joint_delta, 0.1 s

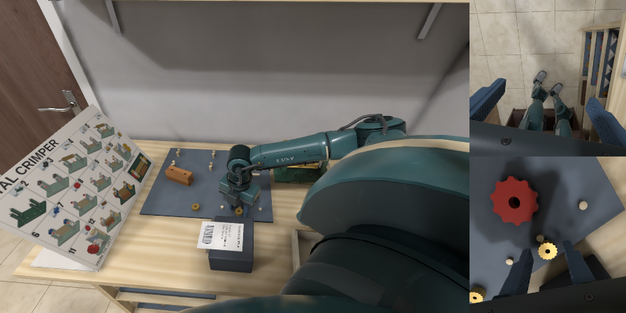R joints 45 67 -72 108 -114 73 114, 375 -328 32, 0 1 -100, -95 -31 0, 42. L joints 101 77 -87 121 -81 100 -105, 360 329 298, 0 0 -100, 49 -87 0, 110. Torso joints 508. Base. Head -42 41. Camera 92 -56 594, 56 -51 -66, -67 -74 0

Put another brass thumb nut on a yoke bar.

R492494497490492489499500 B500500500
